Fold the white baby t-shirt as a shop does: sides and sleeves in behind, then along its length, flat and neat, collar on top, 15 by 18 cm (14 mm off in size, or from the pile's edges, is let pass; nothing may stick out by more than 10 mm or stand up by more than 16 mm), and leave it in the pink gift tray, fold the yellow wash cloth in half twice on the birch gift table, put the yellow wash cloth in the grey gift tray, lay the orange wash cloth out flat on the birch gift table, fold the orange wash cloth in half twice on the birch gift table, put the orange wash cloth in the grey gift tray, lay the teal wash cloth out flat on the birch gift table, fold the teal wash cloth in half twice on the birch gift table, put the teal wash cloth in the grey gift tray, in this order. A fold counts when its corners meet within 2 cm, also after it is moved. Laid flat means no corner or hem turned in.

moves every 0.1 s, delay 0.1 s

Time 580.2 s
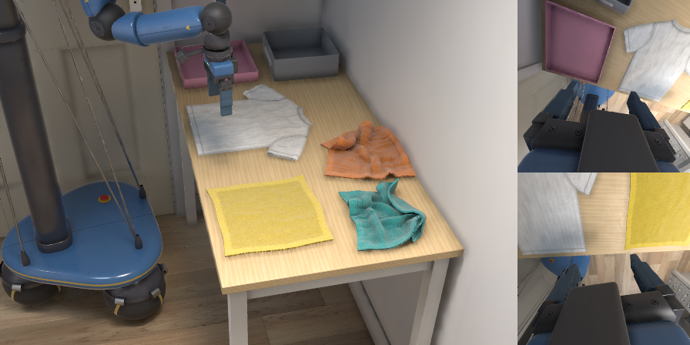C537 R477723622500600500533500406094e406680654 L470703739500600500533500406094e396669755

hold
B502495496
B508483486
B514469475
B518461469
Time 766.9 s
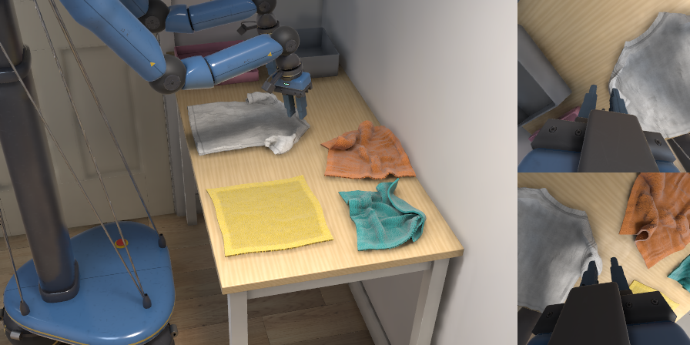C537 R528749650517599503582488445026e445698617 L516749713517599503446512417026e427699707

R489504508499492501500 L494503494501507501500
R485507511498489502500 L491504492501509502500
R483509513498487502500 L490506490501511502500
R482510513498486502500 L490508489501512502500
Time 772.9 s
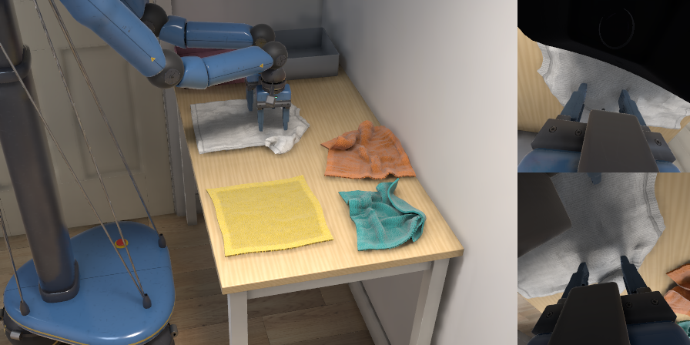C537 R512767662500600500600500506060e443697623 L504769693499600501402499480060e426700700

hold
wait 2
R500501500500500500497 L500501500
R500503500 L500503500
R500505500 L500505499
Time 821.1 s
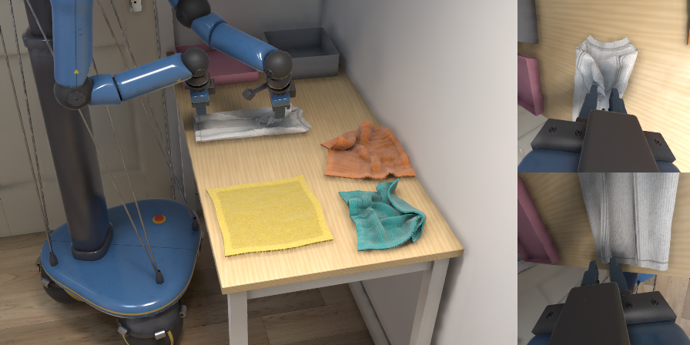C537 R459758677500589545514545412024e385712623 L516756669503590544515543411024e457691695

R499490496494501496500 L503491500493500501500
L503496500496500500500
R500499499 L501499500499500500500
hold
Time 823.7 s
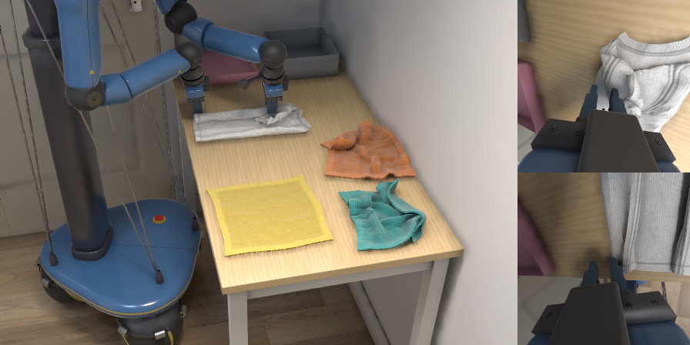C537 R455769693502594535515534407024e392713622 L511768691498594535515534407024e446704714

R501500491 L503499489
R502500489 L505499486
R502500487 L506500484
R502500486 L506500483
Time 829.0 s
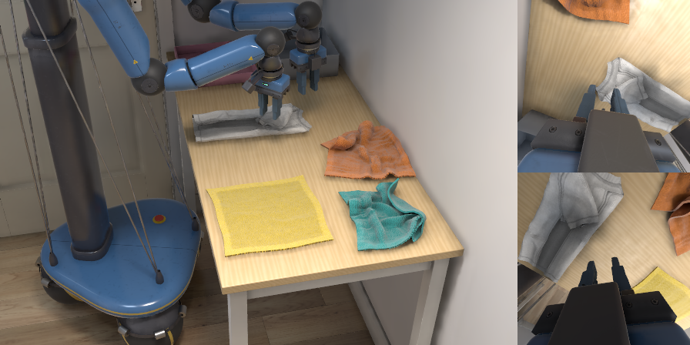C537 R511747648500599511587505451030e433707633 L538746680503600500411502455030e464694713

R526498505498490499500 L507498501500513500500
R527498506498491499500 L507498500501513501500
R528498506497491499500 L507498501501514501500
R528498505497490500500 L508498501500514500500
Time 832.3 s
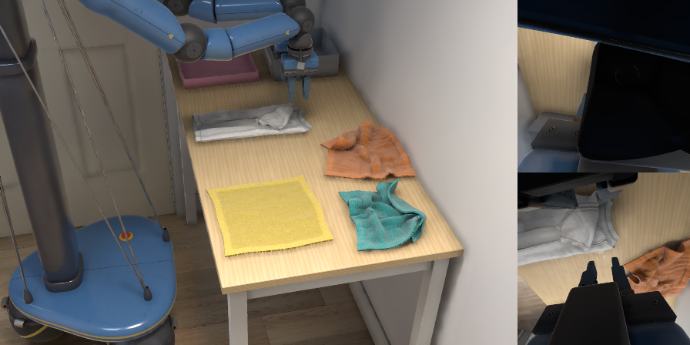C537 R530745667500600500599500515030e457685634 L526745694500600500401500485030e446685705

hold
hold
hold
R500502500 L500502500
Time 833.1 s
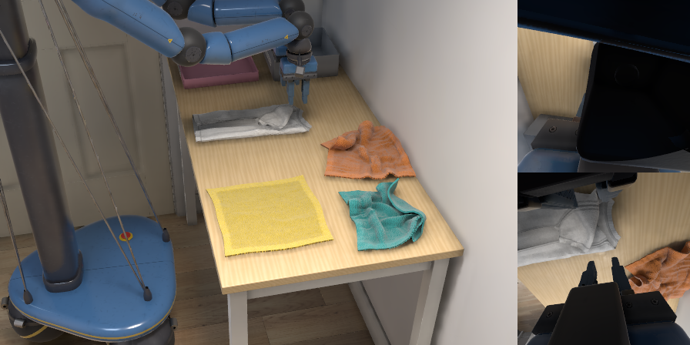C537 R529749667500600500599500515030e457689634 L525749694500600500401500485030e446689704

R500522500e500521500 L500521500e500521500
R499514500e500521500 L500514500e500521500
R499505500 L500506500
hold
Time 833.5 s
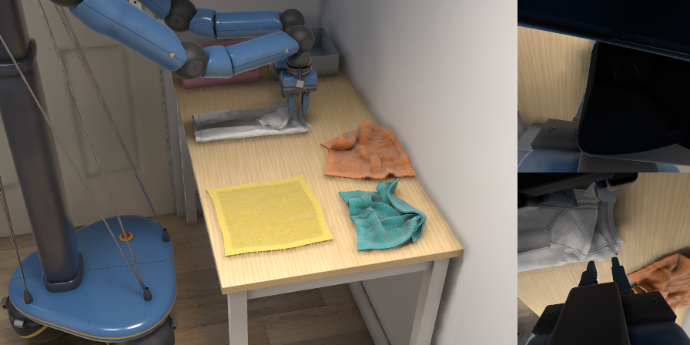C537 R530759667500600500599500515030e457698634 L526758694500600500401500485030e446698704

hold
L499500500
hold
hold
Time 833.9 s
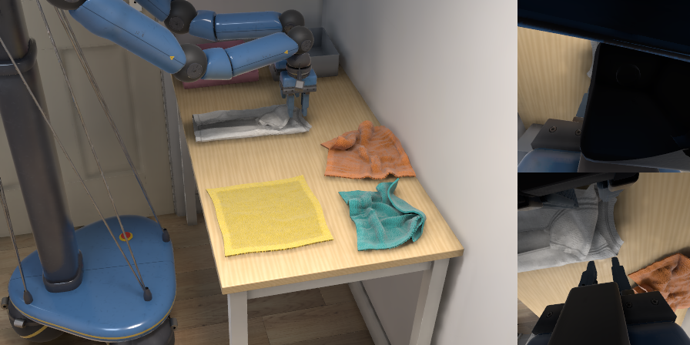C537 R529759667500600500599500515030e457699634 L526759694500600500401500485030e446699704

R500502500 L498502500
R499504501 L497504500
R499506501 L495506500
R499509501 L494508501
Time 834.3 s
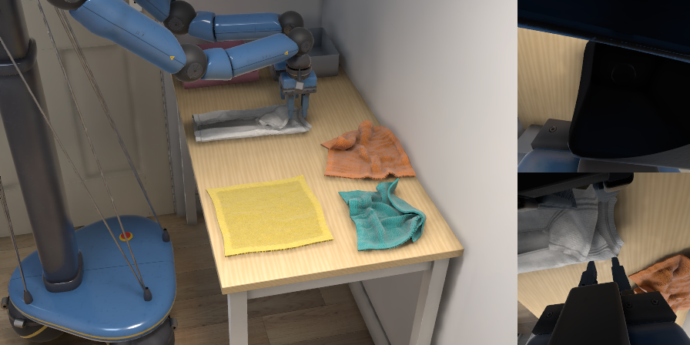C537 R529760667500600500599500515030e457699634 L525760694500600500401500485030e446699704

R499511501 L495510501
R499511502 L496511501500499500500
R499511501 L497512500
R500512500 L499512500
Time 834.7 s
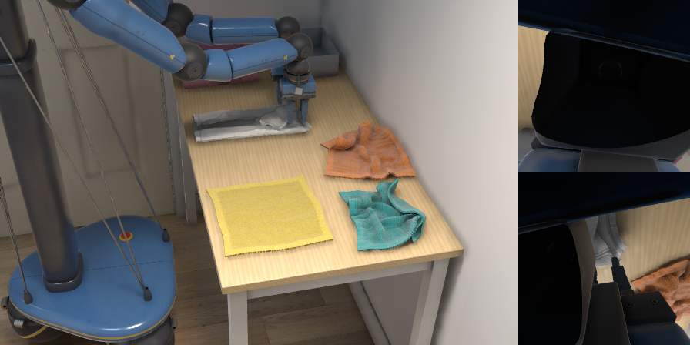C537 R529765668500600500599500515030e457699634 L523764694500600500401500484030e444701705

R500512499 L500512500
R500511500 L500512500
R499511500 L500511500
R499510500 L500510500
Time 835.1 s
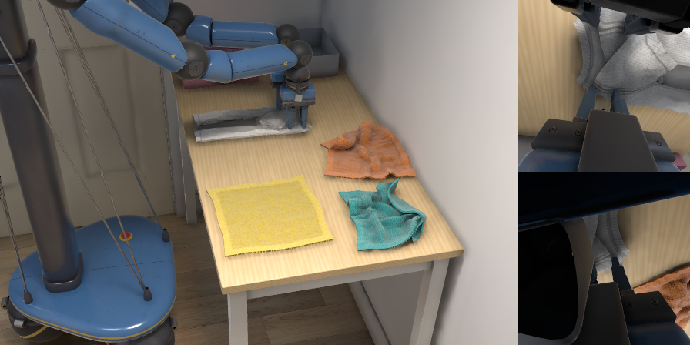C537 R529771668500600500599500515030e458698635 L523771694500600500401500484030e444701705

R500507500 L500508500
R500505500 L500506500
hold
hold
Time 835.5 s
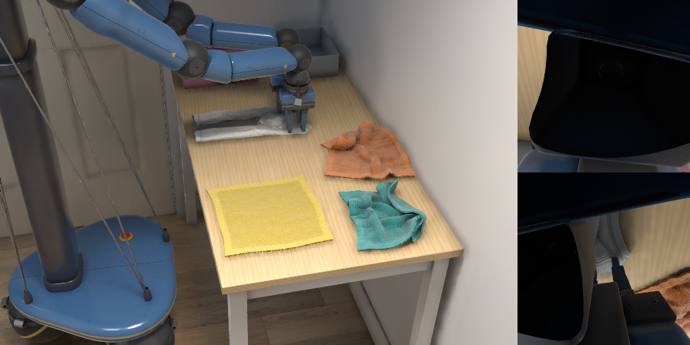C537 R529772668500600500599500515030e458697635 L523772694500600500401500484030e445700705

hold
R500503500500499500497 L500503500500500501497
hold
hold
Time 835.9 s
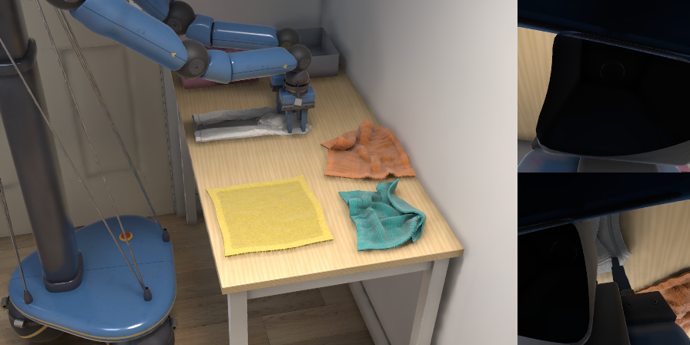C537 R529773668500600500599500516030e458697635 L523772694500600500401500485030e445700705

R500502500500500500497
L499503500500500500497
R500503500500500500497
L499503500500500500497
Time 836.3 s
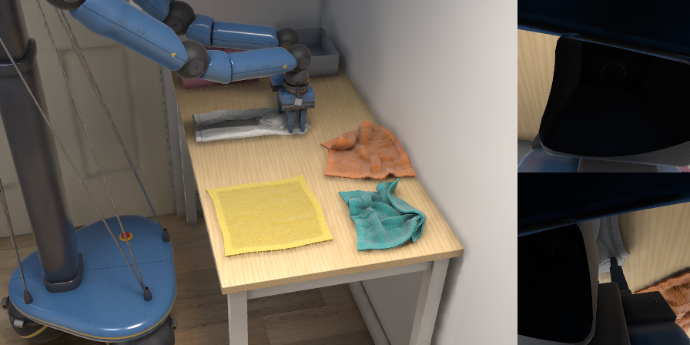C537 R529773668500600500599500516022e458697635 L523772694500600500401500485025e445700705

R500502500500500500497
L500503500501500500497
R500503499500501500497
L499503500500500500497
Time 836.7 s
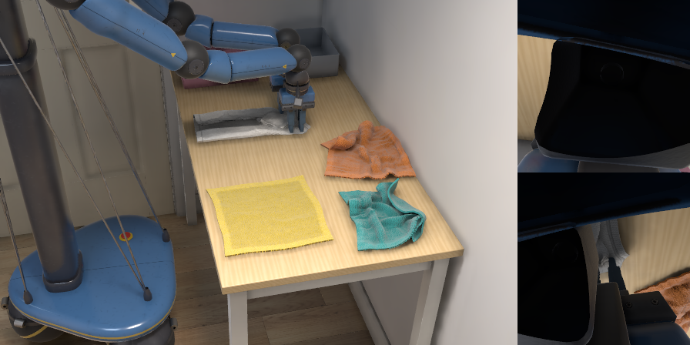C537 R529773668500600500599500516017e458697635 L523772694500600500401500485020e445700705

R500502500500500501497
L500503500500500501497
R500503500500500500497
L499503500500500500497
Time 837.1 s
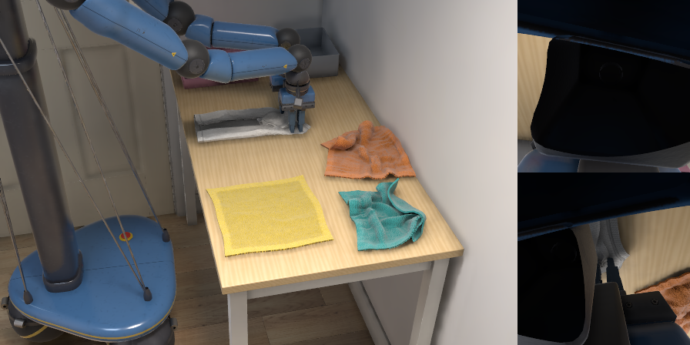C537 R529773668500600500599500515012e459697635 L523772694500600500401500485014e445700704

R500502500500500500497 L499503500
L499503500500500500497
R500503499500500500497
L500503500500500501497
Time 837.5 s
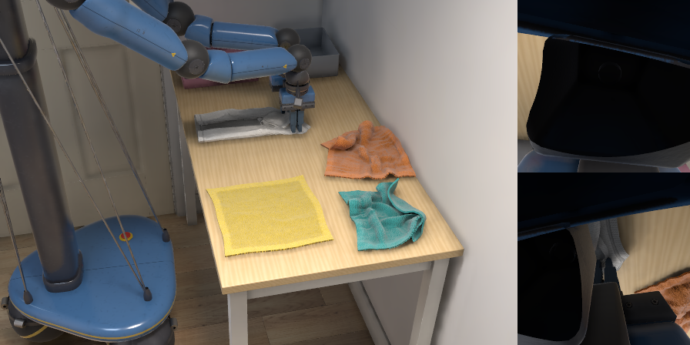C537 R529773668500600500599500515003e458697635 L523772694501600500401501485009e445701705

hold
hold
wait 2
L500503501500500500508
R500502500500500501529 L500503501500500500527
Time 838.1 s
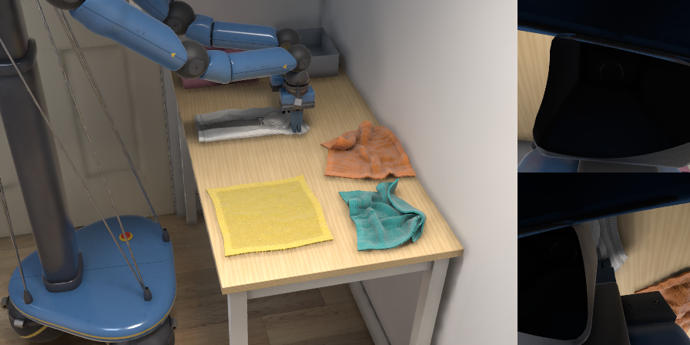C537 R529773668501600500599499515003e458697635 L523772694500600500401500485005e445700705

hold
hold
L499503500
hold
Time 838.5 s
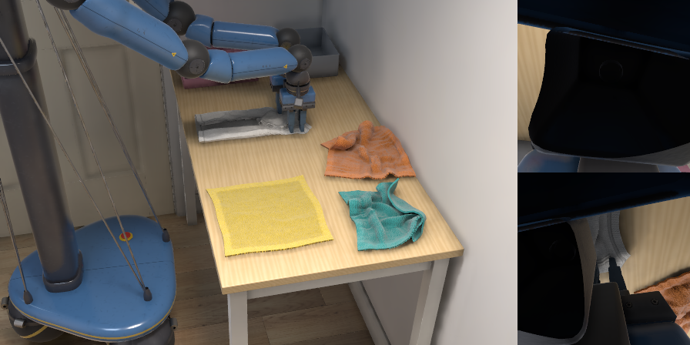C537 R529773668500600500599500516032e459697635 L523772694500600499401500485031e445700705

R499502499500500500500
hold
hold
R499500500 L499501500
R499497500 L499498500
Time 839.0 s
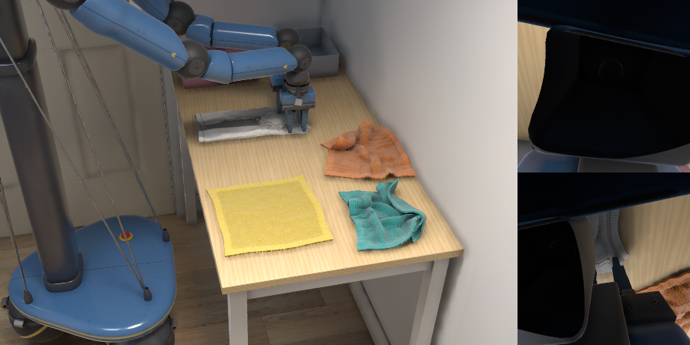C537 R529773668500600500599500516032e458697635 L523772694500600500401500485031e445700705

R500493500 L500493500
R502489500 L501489500
R502488500 L502488500
R503490501 L502490501
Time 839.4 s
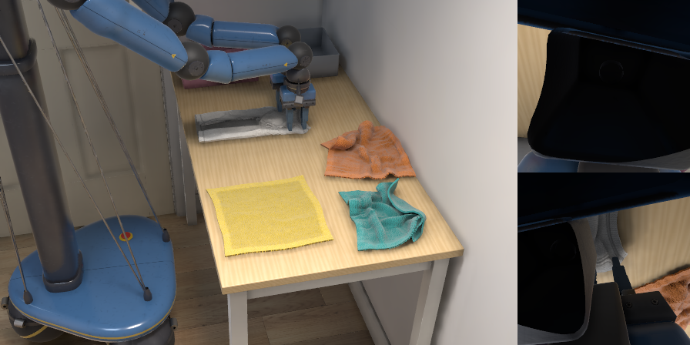C537 R529770668500600500599500516032e458698634 L523770694500600500401500485032e445701705

R502495501
hold
hold
hold
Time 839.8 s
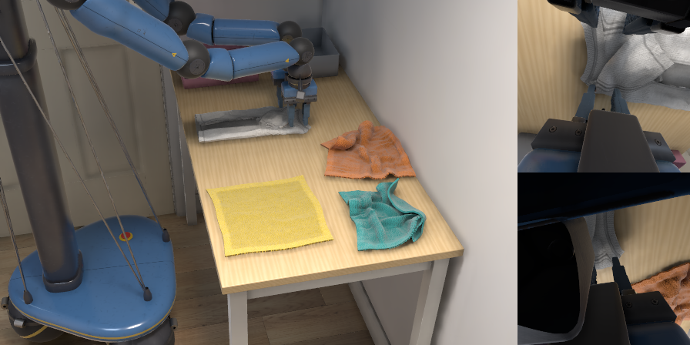C537 R530767668500600500599500516032e459697635 L524767695500600500401500485032e445700705

hold
hold
R500499499
L500499500
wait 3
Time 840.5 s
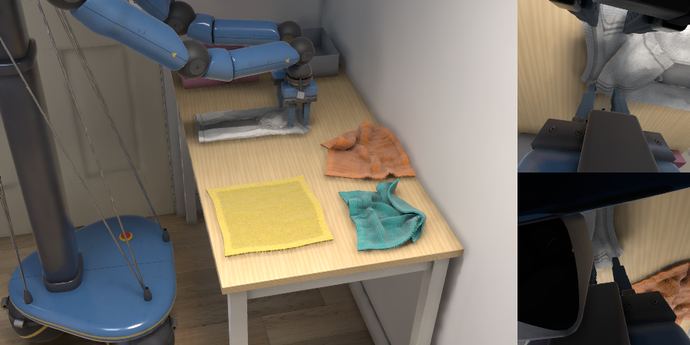C537 R530767668500600500599500516032e459697635 L524767694500600500401500485032e445700705

R500501500500500501500 L500501500500500501500
R500502500500500502500 L501502500500500502500
R501504500499500502500 L502504500500500502500
R500507500499500503500 L502506500500500503500
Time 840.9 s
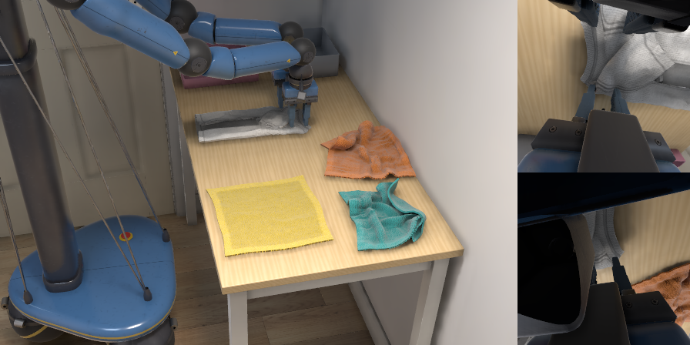C537 R531768668498600500599502516032e460696635 L524768694498600500401498485032e446699705

R500508500 L501509500
R500509499 L500510500
R499509500 L499509500
R499507500 L500506500
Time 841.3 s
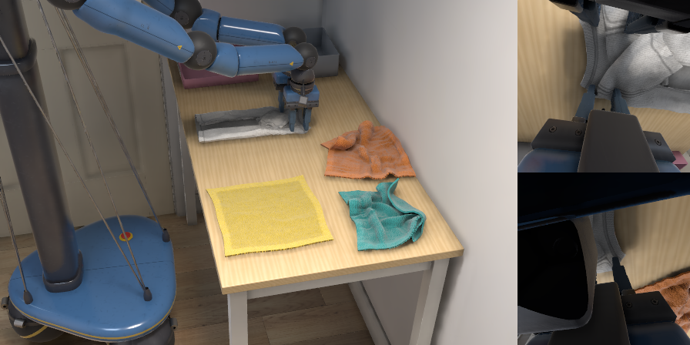C537 R531772668496600499599504515032e463691636 L525772695495600500401495485032e450695704

L499504500
hold
R500502500
R500502500
R500502500500500500497 L499503500500500500497
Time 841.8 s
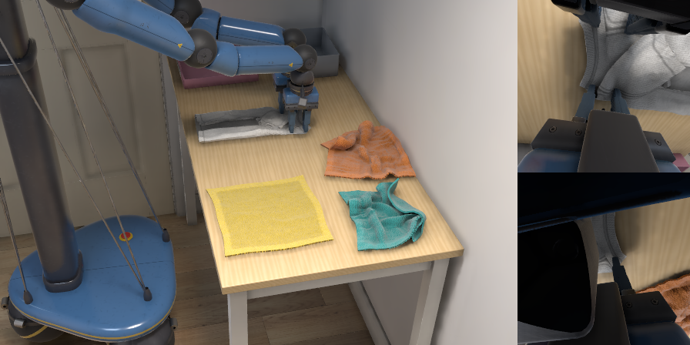C537 R531773668496600499599504515032e464690636 L525773694496600500401496485032e450694704

hold
hold
R500502500500500500497 L500503500500500501508
hold
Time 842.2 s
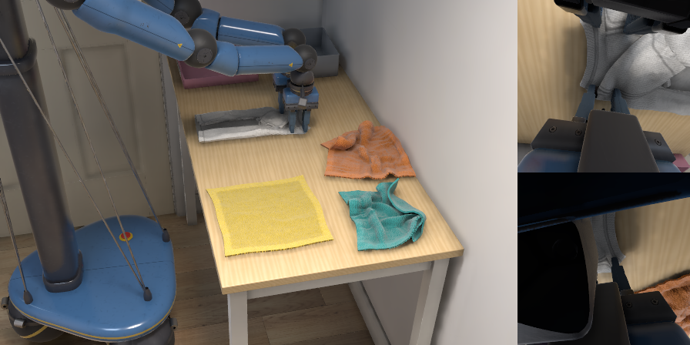C537 R531773668496600499599504515026e464690636 L525773694496600499401496485029e451694704

R500502500500500500497 L499503501500500500497
hold
R500502500500500500497
L500503500500500500508
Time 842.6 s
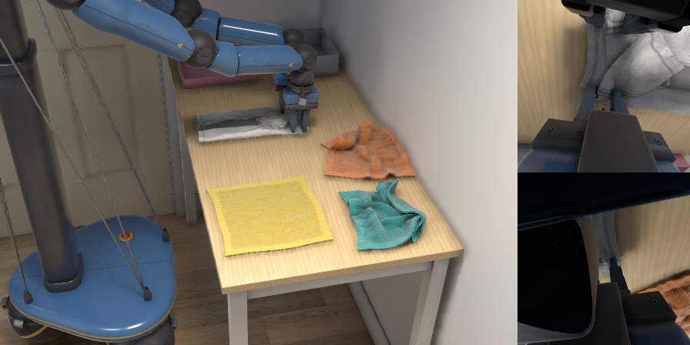C537 R531773668496600499599504515021e463690636 L525773694496600499401496485030e450694704

R500502500500500500497
L500502500500500500497
R500502500500500500497
hold
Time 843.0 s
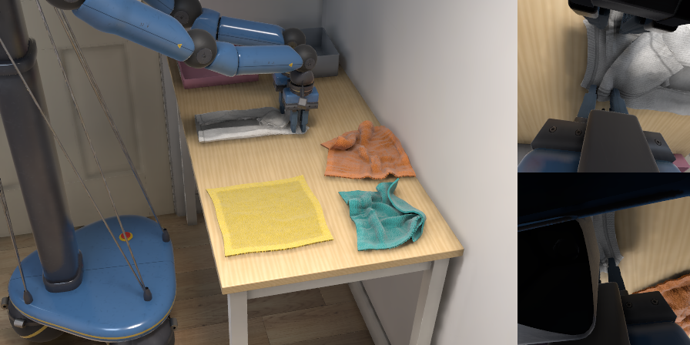C537 R530773668496600499599504516016e463691636 L525773694496600499401496485028e450694704

R500502500500500500497
hold
R500502500500500500497 L499503501500500500497
hold
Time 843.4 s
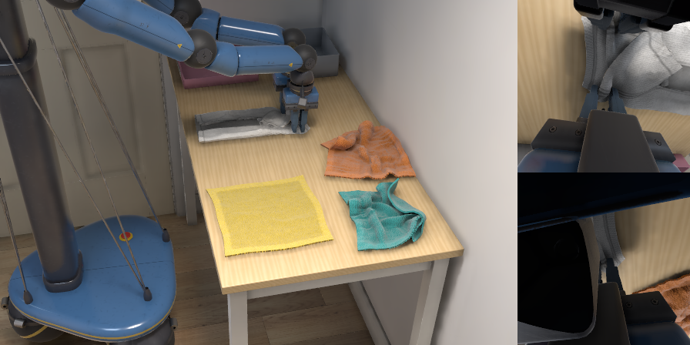C537 R530773668496600499599504516011e463691636 L525773694496600499401496485021e450695704

R500502500500500500497 L500503500500500501497
hold
R500503500500500500497 L500503501501500500497
hold
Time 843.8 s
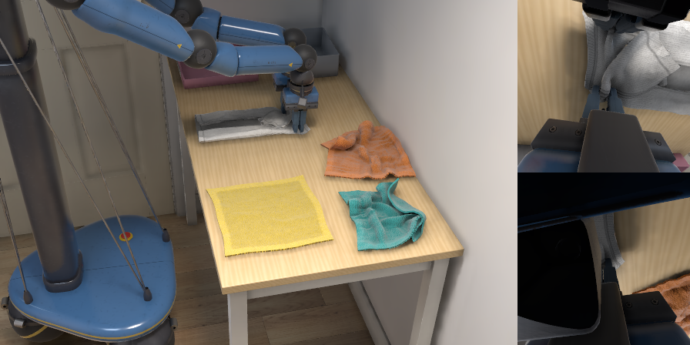C537 R530773668496600499599504516004e463691636 L525773694496600499401495485016e451694704

L500503500500500500497
hold
L500503501500500500497
R501502499500500501508
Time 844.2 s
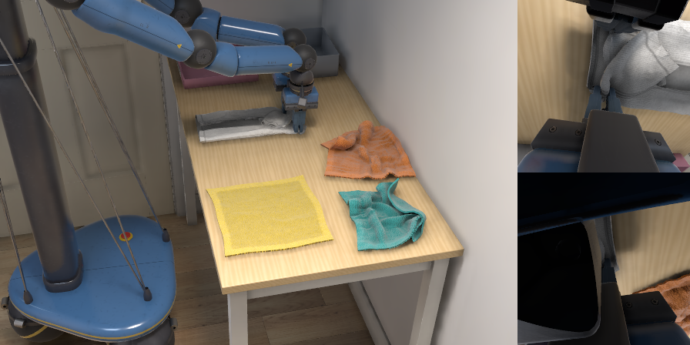C537 R530773668496600499599504516004e463691636 L525773694496600499401496485011e451694704

hold
hold
hold
R500502500500500500508
